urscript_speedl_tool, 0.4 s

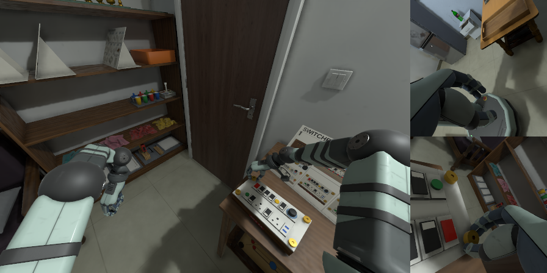R 246 567 431, 0 100 -1, -94 0 35, 21, tips 12 24 105, 20 57 106, 6 58 105, -8 34 55. L -346 532 274, 0 100 1, 24 -1 97, 31, tips 13 -17 104, 19 -61 106, 5 -61 105, -8 -34 55. Base. Camera 1413, 0 59 81, 100 0 0

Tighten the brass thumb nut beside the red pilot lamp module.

speedl(in_tool([0.003, 0.001, 0.001, 0.02, 0.01, 2.18]), a=5) # right
rq_move(249) # right
set_thumb([0.003, 0.039, -0.014]) # right
set_index([-0.003, -0.022, -0.005]) # right
set_middle([-0.001, -0.022, -0.007]) # right
set_ring([0.000, 0.000, -0.008]) # right
speedl(in_tool([0.000, -0.001, -0.001, 0.00, 0.00, 0.00]), a=5) # left
rq_move(157) # left
set_thumb([0.000, 0.000, 0.000]) # left
set_index([0.000, 0.000, 0.000]) # left
set_middle([0.000, 0.000, 0.000]) # left
set_ring([0.000, 0.000, 0.000]) # left
set_base([0.000, 0.000, 0.000])
